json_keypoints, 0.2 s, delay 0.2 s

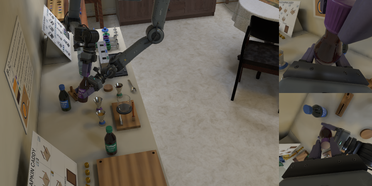R 413 -127 222, 35 -14 -93, -93 8 -37, 31. L 465 -151 122, 83 -53 -16, -55 -83 -8, 62. Base. Camera 1776 506 1251, -76 -18 -62, -22 98 -3
{"right": {"points": [370.3, -111.0, 333.2, 436.1, -129.4, 231.4, 389.2, -125.2, 212.9]}, "left": {"points": [365.5, -87.4, 141.8, 442.7, -185.3, 119.0, 487.6, -117.4, 125.3]}, "base": [0.0, 0.0, 0.000]}

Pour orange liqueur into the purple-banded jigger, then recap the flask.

{"right": {"points": [370.0, -110.4, 334.2, 426.9, -114.0, 226.7, 398.8, -141.7, 220.2]}, "left": {"points": [365.9, -87.9, 143.2, 449.1, -176.4, 120.0, 481.9, -126.7, 124.8]}}
